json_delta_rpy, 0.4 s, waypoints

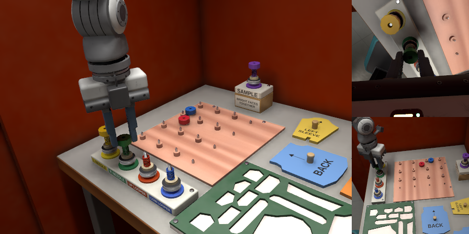R 480 -2 76, 0 0 -100, 57 -82 0, 26. Base. Camera 7 -243 368, 86 25 -45, 23 -97 -9

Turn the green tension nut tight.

{"arm": {"position": {"x": 0.1, "y": 0.1, "z": -0.2}, "rotation": {"roll": 0.0, "pitch": 0.0, "yaw": -21.9}, "grip": 0.33}}
